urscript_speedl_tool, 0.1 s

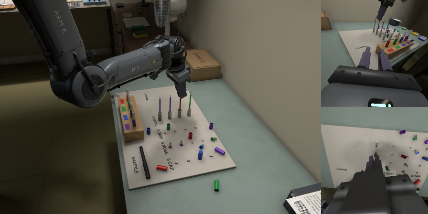R 85 500 756, 22 97 13, 48 0 -87, 4. L -202 533 898, 90 20 -39, -40 0 -92, 26. Base. Camera 1409, 0 60 80, 100 0 0

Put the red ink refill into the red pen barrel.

speedl(in_tool([0.005, 0.000, -0.019, 0.00, 0.00, 0.00]), a=5) # right
rq_move(254) # right
speedl(in_tool([0.000, 0.000, 0.000, 0.00, 0.00, 0.00]), a=5) # left
rq_move(185) # left
set_base([0.000, 0.000, 0.00])
